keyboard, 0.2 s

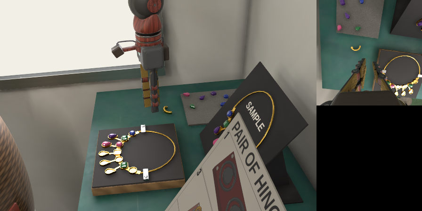R -44 491 752, -1 100 -1, 25 -1 -97, 22. Camera 567, -3 55 83, 100 6 0

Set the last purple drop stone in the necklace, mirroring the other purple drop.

> d41 r1 w31 q8
